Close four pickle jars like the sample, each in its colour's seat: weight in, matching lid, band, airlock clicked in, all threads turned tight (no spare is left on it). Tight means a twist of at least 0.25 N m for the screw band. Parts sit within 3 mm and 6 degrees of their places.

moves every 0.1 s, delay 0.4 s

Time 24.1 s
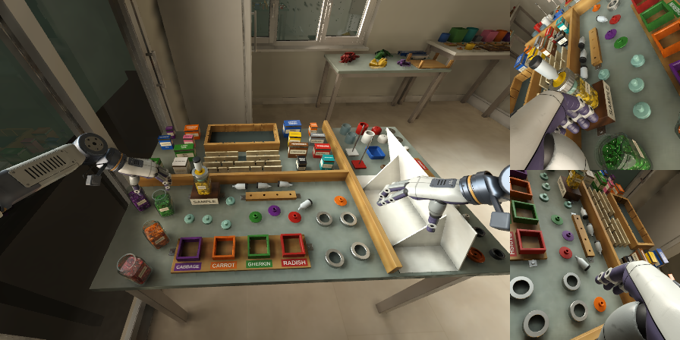C546 R598615321500600500426500568096t515488623i521606624m504606625r487607622l472604602e642545232 L414641360500600500405500469072t515496624i521410625m504410625r488409622l473409608e376571279

L500513500t501496500i500502500m500501500r500506500l499503499
L500505500t502478497i500510499m500504499r500502500l499499499
Lt504457487i499521496m500510497
Lt505447478i499530493m500515496r500501500
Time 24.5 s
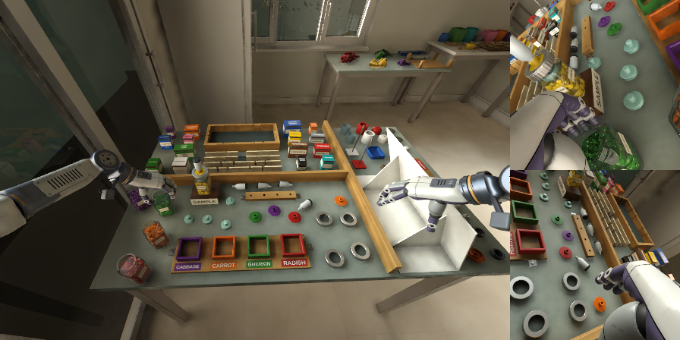C546 R598615321500600500426500568096t515488623i521606624m504606625r487607622l472604602e642545232 L415655360500600500405500468055t515488624i521418625m504418625r488418622l473419611e380577281

Lr500509499
Lt505448477i500534491m501520496l500505500
Lt504451480i500533492m501519496
L504493499500501500500t503458485i500527495m501516497r501507499
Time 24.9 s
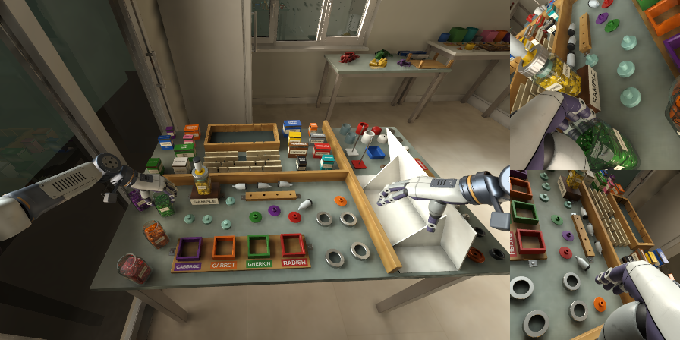C546 R598615321500600500426500568096t515488623i521606624m504606625r487607622l472604602e642545232 L415657361500600500405500468050t515483624i521419625m504418625r488420622l472419609e381579282

L509481496t501465489i499522496m500512497r501505499
L519471492500502499500t500473493i499517497m500510498
L531468486500503500500t499481496i499513498m500507498r500503499
L543471481500505500500t498487498i500509499m500505499r500502500e493484497
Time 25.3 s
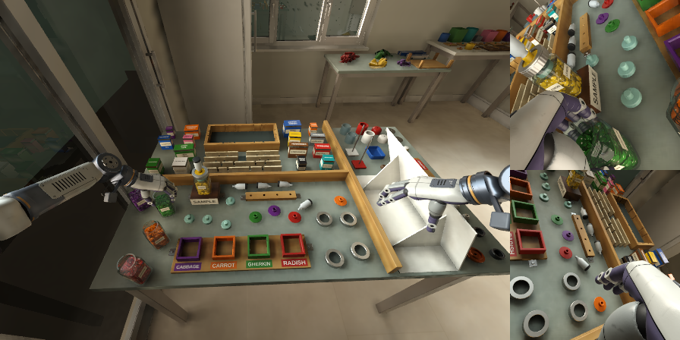C546 R598615321500600500426500568096t515488623i521606624m504606625r487607622l472604602e642545232 L415657361500600500405500468049t516483625i522419625m504419625r487422622l472424609e381579282

L548478479500505500500t498488498e496486500
L550485479500505500500t499480497i500511499m500506499e500492503
L551491478500504499500t501469493i499517498m500509499r501504499e503496506
L552494478500504499500t504455485i499525495m501514497r501506499
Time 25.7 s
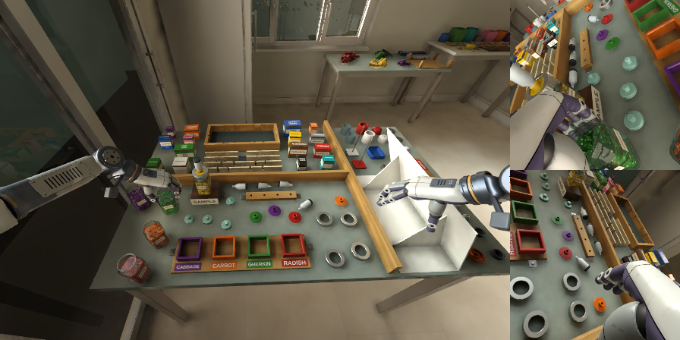C546 R598615321500600500426500568096t515488623i521606624m504606625r487607622l472604602e643545232 L425647356500600500404500471051t515485624i521420625m504419625r487422621l472424609e378575279

L551496478500505499500t505453483i499527494m501515497r501507499
L551497478500505500500l500501500
L552499478500505500500t504456485i499526494
L552501478500504500500t503461488i500523495m500513497r500506499e517502519
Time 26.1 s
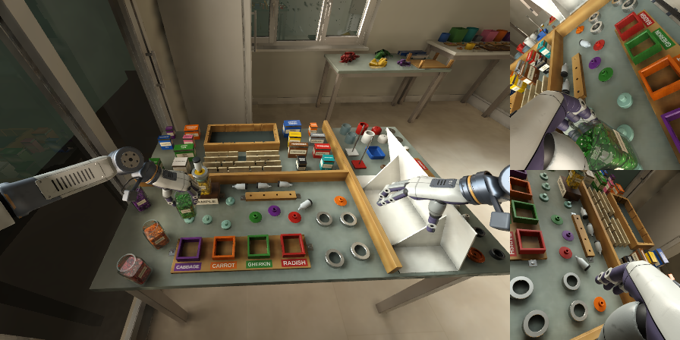C546 R598615321500600500426500568096t515488623i521606624m504606625r487607622l472604602e642545232 L445642348500600500403500478050t514485624i521420626m504419626r487422622l472424609e377571280

L552502477500504499500t501468492i500519497m500511498r500505499e520501521
L552502477500505499500t500475494i500515497m500509498r500503499e522502522
L551503478500505500500t500480496i499512498m500507498e526505523
L551504478500505500500t500483497i499510499m500506499r501502500e529506523
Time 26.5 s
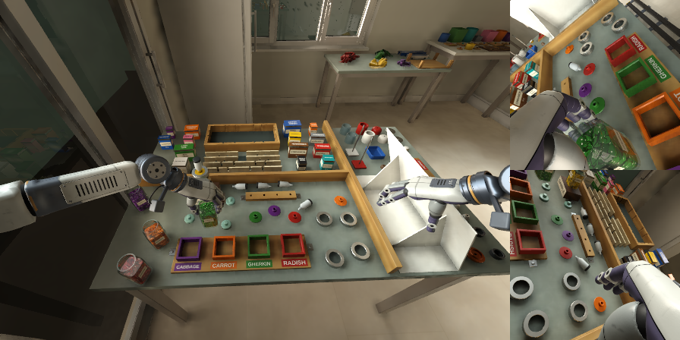C546 R598615321500600500426500568096t515488623i521606624m504606625r487607622l472604602e642545232 L466641339500600500401500484049t515485625i521420626m504420626r488423622l472425609e381571286

L550503479500504500500t500481497i500511499e531506522
L543502481500504500500t501473495i500515498m500508499r501503500e528507518
L534500484500503499500t502461489i499521496m500512497r500505499e523505514
L522499490500502499500t503457486i499524495m500514497r500506499
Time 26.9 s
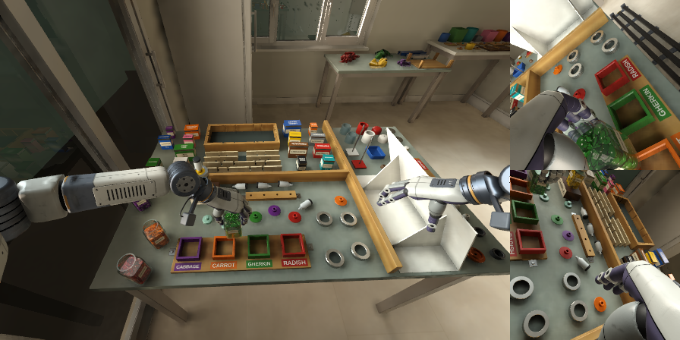C546 R598615321500600500426500568096t515488623i521606624m504606625r487607622l472604602e642545232 L487643330500600500400500491051t515486624i521420625m504420625r487423621l472425609e390572294

L510499495
L502499499t503459487m501513497
Lt502461488i500523495
Lt501466490i500520496m501511497r501505499
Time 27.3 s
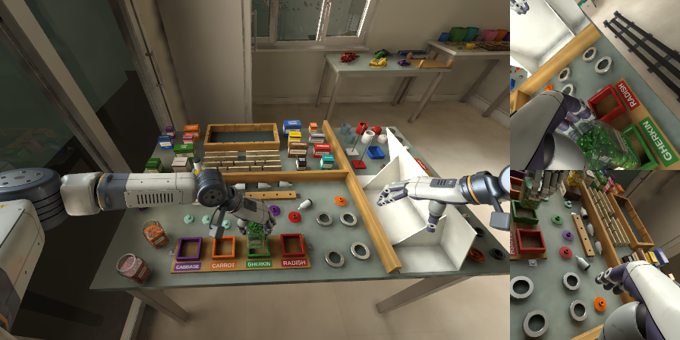C546 R598615321500600500426500568096t515488623i521606624m504606625r487607622l472604602e642545232 L503644323500600500400500496050t515485624i521420625m504420626r488422622l472425609e401575302

L500500500t501472494i499516498m500509498r501504499
L500508500t500476495i499514498m500508498r500503499
L500516500500501500500t500478496i499513499
L499520500t500479496i500513498m500507499
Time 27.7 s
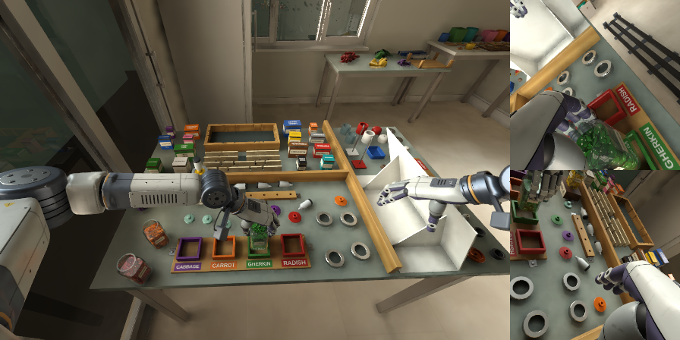C546 R598615321500600500426500568096t515488623i521606624m504606625r487607622l472604602e643545232 L504644323500600500400500496050t515485624i521420625m504420626r487423622l472425609e404575303

L499519500t500476496i500514498m500508499
L500517500t501469493i500517497m500510498
L500515500t502462489i499521496m500512497r501504500
L500508500t503460488i499522495
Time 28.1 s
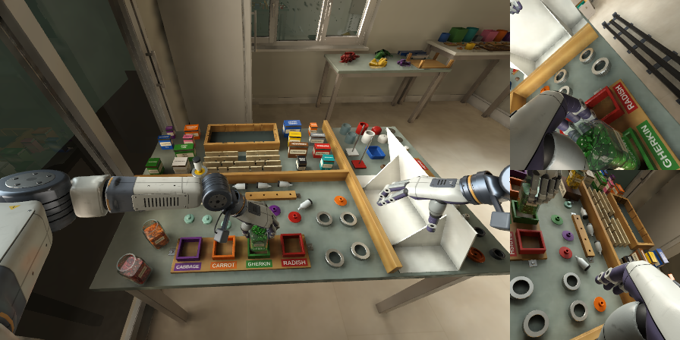C546 R598615321500600500426500568096t515488623i521606624m504606625r487607622l472604602e642545232 L504648323500600500400500497050t515486625i521420626m504420625r487423621l472425609e404577303

Lt503461488
Lt502463489i499521496r501505499
Lt502464490
Lt502467492i500519497m501511498
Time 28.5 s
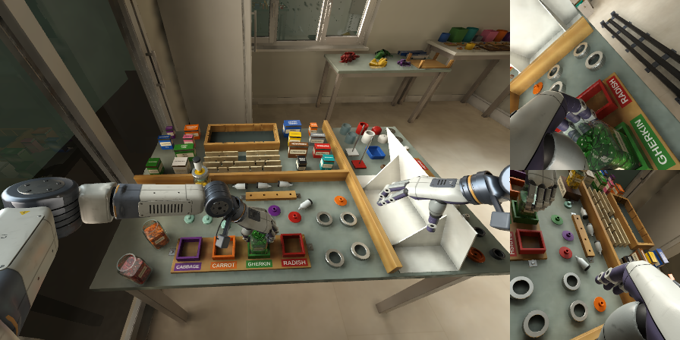C546 R598615321500600500426500568096t515488623i521606624m504606625r487607622l472604602e642545232 L504655323500600499400500497050t514485624i521421626m504420626r487422621l472425609e405581302

L500501500t501483497i500510499m500506499r500502500
Lt500499500i500501500m499500500r500500501
L500500500t500502500i500498500m500498500r500498500l500498500
Lt500503500i500496500m500496500r500496500l500495500
Lt500511500i500490500m500490500r500489499l500487500
Li500490500m500491500l501488500
Lt500506500i500496500m500497500r500494500
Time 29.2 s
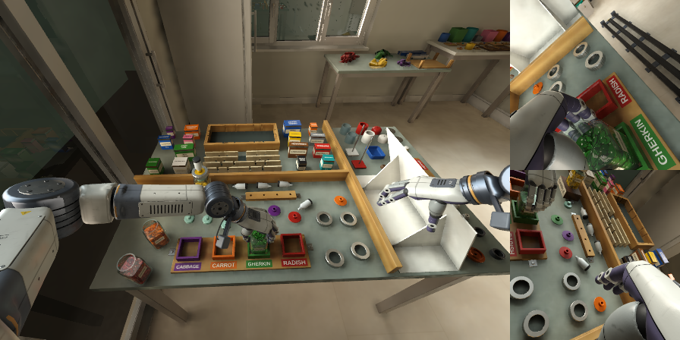C546 R598615321500600500426500568096t515488623i521606624m504606625r487607622l472604602e642545232 L504655323500600500400500497052t515487625i521419626m503419626r488422622l472425609e405581302

L500497500i500501500
L500485500t500498500l500498499
L500471503t501500500i500499500m500499500r500498500l500497499
L499459511500498500500e495475505
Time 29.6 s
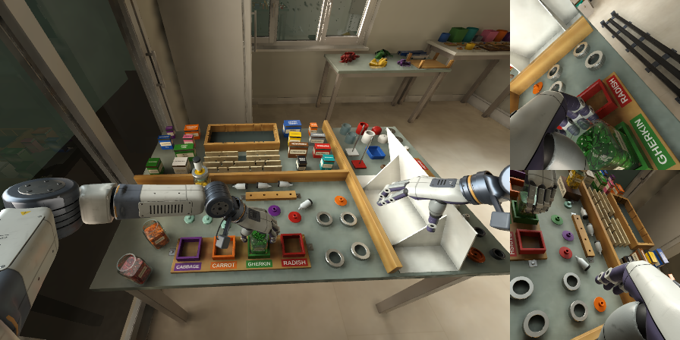C546 R598615321500600500426500568096t515488623i521606624m504606625r487607622l472604602e642545232 L504655323500600500400500497072t514496625i521409626m504410626r488412621l472411609e405581302

L497453519500496500500t500501500
L495450526500494500500
L492451527500494500500
L489451529500494500500
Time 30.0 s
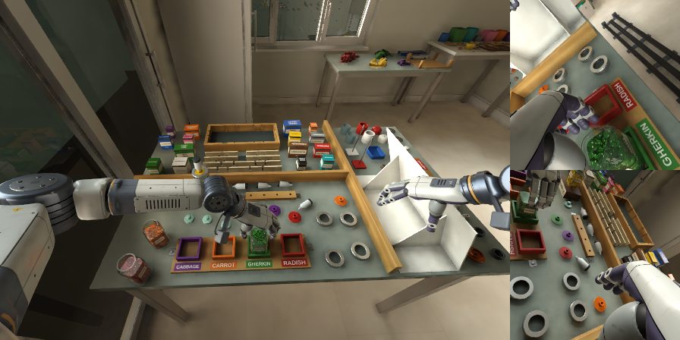C546 R598615321500600500426500568096t515488623i521606624m504606625r487607622l472604602e642545232 L504647323500600500400500497070t515496625i521410626m504411626r487410622l473410609e404579303

L486451530500494500500e493473500
L482453531500494500500
L479455531500494501500
L475458531500494501500
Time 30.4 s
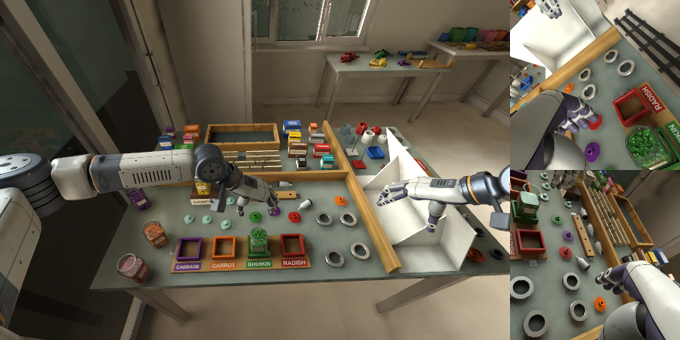C546 R598615321500600500426500568096t515488623i521606624m504606625r487607622l472604602e642545232 L502627334501600500401501489072t515496625i521409626m504410626r487409622l473408608e402569304

L471459532500494500500
L467464531500494500500
L463467530500493500500
Re500500501 L459470530500493500500e490486492
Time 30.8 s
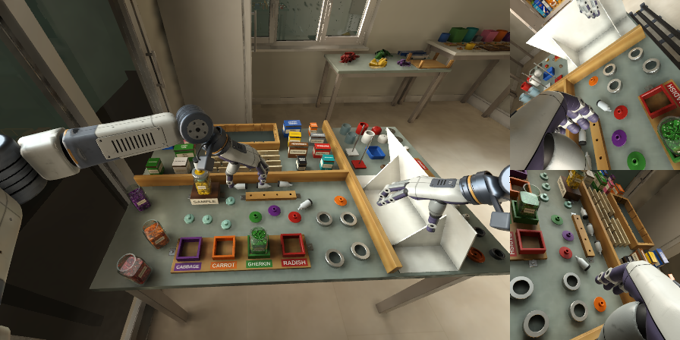C546 R598615321500600500426500568096t515488623i521606624m504606625r487607622l472604602e642545232 L494608346500600500402500481072t515496625i521409626m504410626r487409622l473408608e399559304

L457475528500494500500e490489492
L453480528500494500500e490492492
L451485526500494500500e491496493
L447490524500494501500e489497490
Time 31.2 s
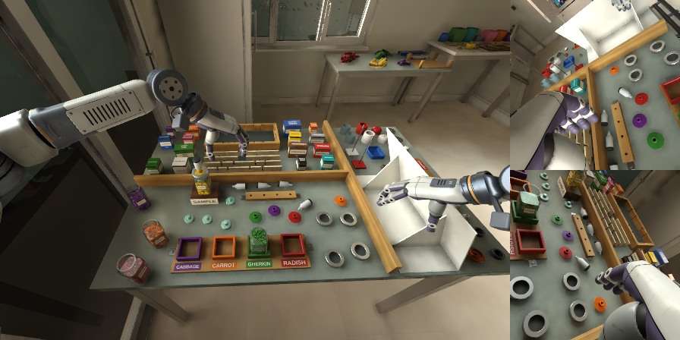C546 R598615321500600500426500568096t515488623i521606624m504606625r487607622l472604602e642545232 L480594358500600500404500472072t515496625i521409626m504410626r487409622l473408608e396553301

L446496521500494501500e489500490
L445503518500494500500e489503491
L445508516500494500500e489505490
L444516513500494501500e489507490
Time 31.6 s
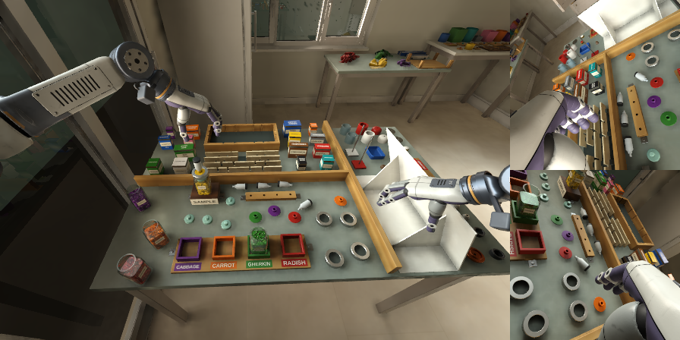C546 R598615321500600500426500568096t515488623i521606624m504606625r487607622l472604602e642545232 L461586369501600500407501464072t515496625i521409626m504410626r487409622l473408608e391550298

L446520510500494501500e489510489
L448526506500494500500e488511488
L450529502500494500500
L453534499500494500500
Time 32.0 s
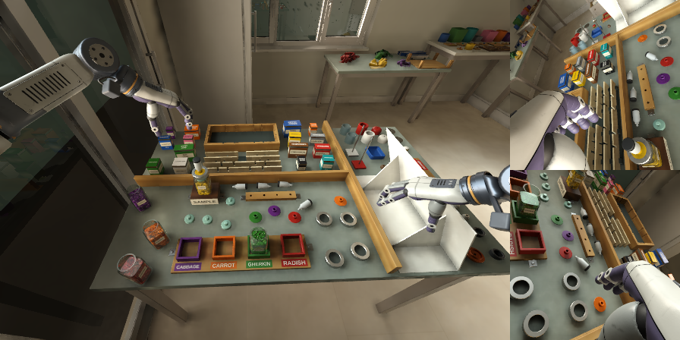C546 R598615321500600500426500568096t515488623i521606624m504606625r487607622l472604602e642545232 L439588376501600500410500456072t515496625i521409626m504410626r487409622l473408608e387551294

L456538496500494501500
L460541494501494501500
L463544491501494501500
L466546489500494500500e490515484
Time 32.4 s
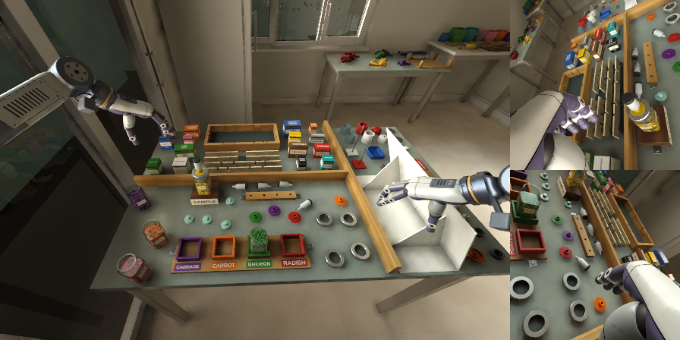C546 R598615321500600500426500568096t515488623i521606624m504606625r487607622l472604602e642545232 L418598378500600500414500449072t515496625i521409626m504410626r487409622l473408608e382555289

L469547487500494500500e491514485
L473547486500494500500
L477546484500494500500
L482539486500495500500
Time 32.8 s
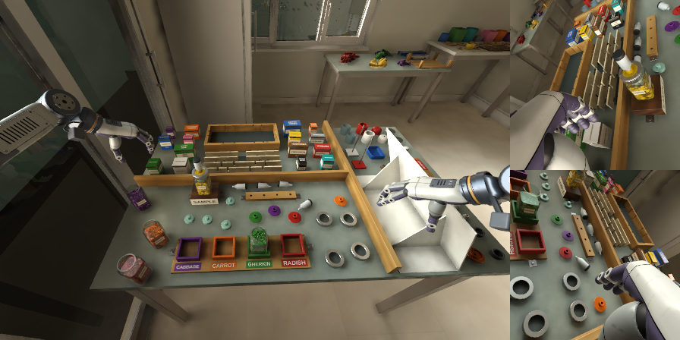C546 R598615321500600500426500568096t515488623i521606624m504606625r487607622l472604602e642545232 L402615375500600500419500442072t515496625i521409626m504410626r487409622l473408608e378562283

L487529489500497500500
L494516494500498500500
hold
hold
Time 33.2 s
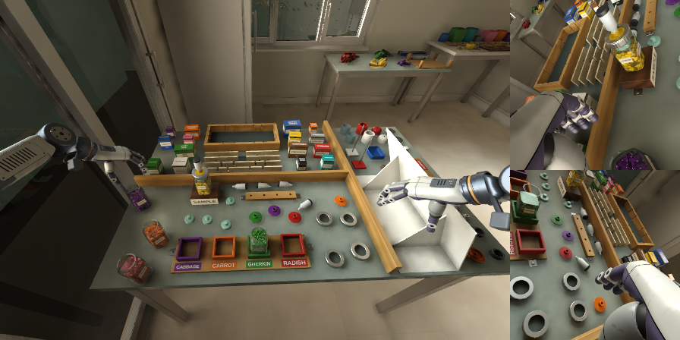C546 R598615321500600500426500568096t515488623i521606624m504606625r487607622l472604602e642545232 L391634369500600500424500435072t515496625i521409626m504410626r487409622l473408608e375569278

hold
L500500500
L500507500
L499520501
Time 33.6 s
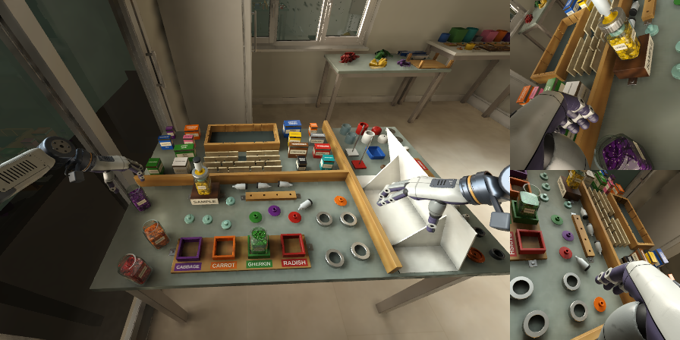C546 R598615321500600500426500568096t515488623i521606624m504606625r487607622l472604602e642545232 L389640367500600500426500433072t515496625i521409626m504410626r487409622l473408608e374572275

L499531501
L500536501e510515508
L500534500t500489500i500510500m500512500r500512500l500512501e509513507
L500527500
L500518499t500490500i500510500m500512500r500512500l500511500
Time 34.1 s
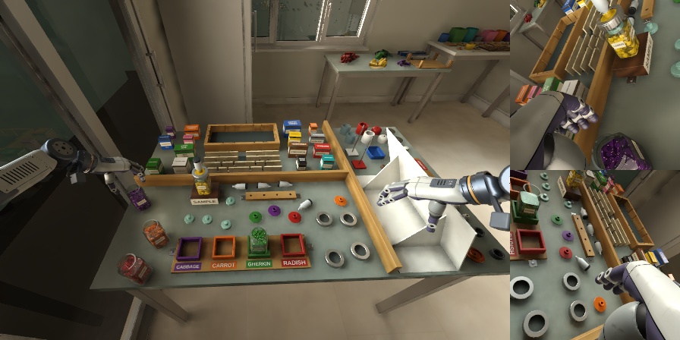C546 R598615321500600500426500568096t515488623i521606624m504606625r487607622l472604602e642545232 L389643367500600500426500433072t515496625i521409626m504410626r487409622l473408608e375573276

Lt500502500i500499500m500501500r500505500l499502500
Lt501481497i500508499m501505498
Lt503460489i499520497m501511497
L500501500t506446478i499528493m501516495
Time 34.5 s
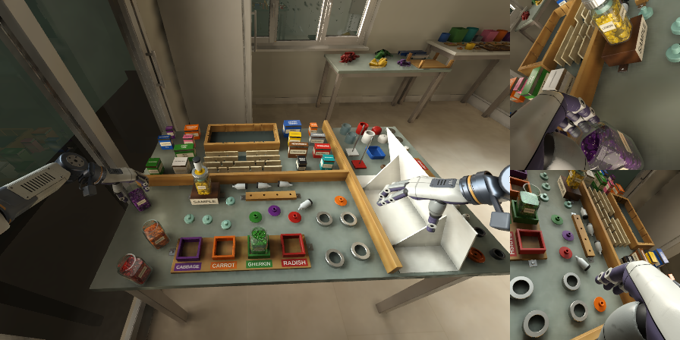C546 R598615321500600500426500568096t515488623i521606624m504606625r487607622l472604602e642545232 L389656367500600500426500433056t515489625i521417626m504418626r487418622l473418610e379579279

Lt505449479i499528493m500517495r501509498
Lt505448477i499533491m500522494l501506500
L503499501t504453481i499530492m501521495r500508499
L512492503500503501500t502460487i500525495m501517497r500506499
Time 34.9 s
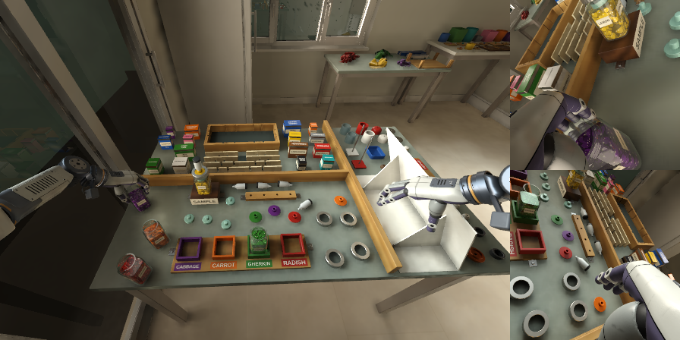C546 R598615321500600500426500568096t515488623i521606624m504606625r487607622l472604602e642545232 L388658367500600500426500433050t515485624i521420626m504420625r487422622l472420610e379580279

L524484503500506501500t500467491i500520497m501514498r500504499
L539479499500510500500t499475494i500515498m501511498r501503500
L549479492500512500500t497483497i500511499m501509498r501502500
L554481483500514500500t497488498i501508499m501508498e494490497
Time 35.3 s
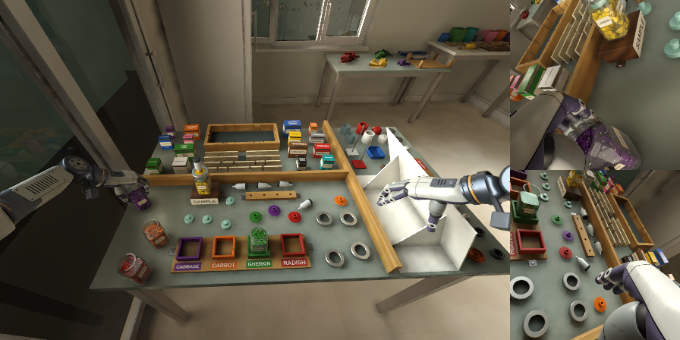C546 R598615321500600500426500568096t515488623i521606624m504606625r487607622l472604602e642545232 L389658367500600500426500433049t516484624i520420625m503420625r487424621l473425610e379580279

L552483477500514499500t497489499i500507500m500507499e493490495
L550487471500514499500t499483498i500508499m500508499e493492494
L548489468500514499500t501473495i499512498m500510498r500503499e493493493
L546489464500514500500t503460489i499518496m500513497r500505499e493493492
